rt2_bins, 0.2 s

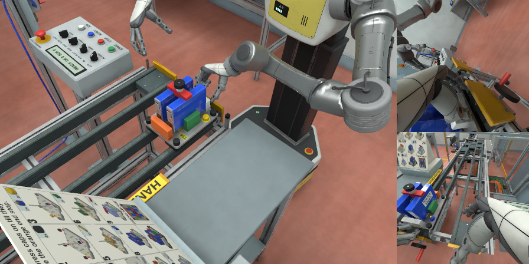R 564 -229 173, -25 46 -85, 96 -1 -29, 104, tips 9 -10 133, 25 112 135, 7 113 135, -11 113 131. L 521 -10 53, 44 -1 -90, 2 100 0, 46, tips 13 -19 134, 26 -82 136, 7 -82 135, -11 -44 71. Base. Camera 1049 573 815, -41 -48 -78, -77 64 0

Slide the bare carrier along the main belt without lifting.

0 128 128 128 128 128 128 0 128 128 128 128 128 128 128 128 128 128 128 128 130 128 128 128 128 128 142 128 128 128 128 128 128 128 128 128 128 128 128 128 128 128
